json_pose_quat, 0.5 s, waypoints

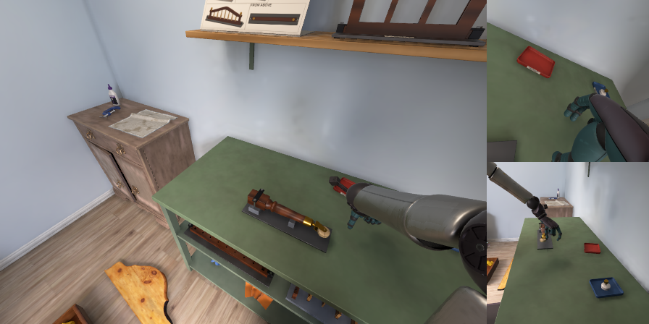R 560 39 117, 0 -2 -100, 86 -52 1, 60, tips 15 9 124, 23 84 125, 7 84 125, -10 40 66, -21 39 59. Base. Camera 17 196 705, 68 38 -63, 49 -87 0
{"arm": {"position": [0.560, 0.039, 0.117], "rotation": [0.008, 0.870, 0.492, -0.003], "gripper": 0.060, "thumb": [0.015, 0.009, 0.124], "index": [0.023, 0.084, 0.125], "middle": [0.007, 0.084, 0.125], "ring": [-0.010, 0.040, 0.066], "little": [-0.021, 0.039, 0.059]}, "base": [0.000, 0.000, 0.000]}

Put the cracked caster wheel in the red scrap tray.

{"arm": {"position": [0.505, 0.132, 0.098], "rotation": [-0.001, 0.849, 0.528, -0.001], "thumb": [0.015, 0.010, 0.124], "middle": [0.006, 0.084, 0.125], "little": [-0.022, 0.040, 0.059]}, "base": [0.000, 0.000, -0.001]}
